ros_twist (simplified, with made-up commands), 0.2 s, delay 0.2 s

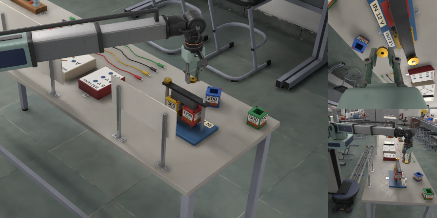R 784 -470 167, 5 -3 -100, -91 41 -6, 29. Base. Camera -550 -1511 1260, 60 53 -59, 68 -73 4

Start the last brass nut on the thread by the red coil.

twist: {linear: {x: -0.097, y: -0.166, z: 0.047}, angular: {x: 0.00, y: 0.09, z: 1.52}}
gripper: {position: 0.000}
cmd_vel: {linear: {x: 0.000, y: 0.000}, angular: {z: 0.00}}
